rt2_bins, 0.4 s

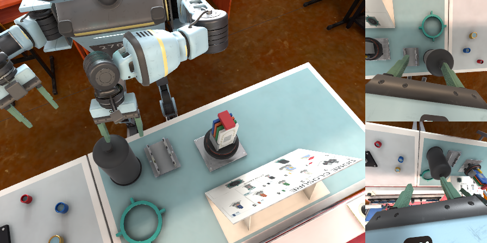R 495 -207 359, 34 25 -91, -58 81 0, 70. L 566 -1 294, 34 0 -94, 1 -100 0, 83. Base. Camera 901 142 951, -47 3 -88, 16 99 -5

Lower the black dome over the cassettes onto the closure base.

0 128 128 128 128 128 128 93 128 128 128 128 128 128 62 128 88 128
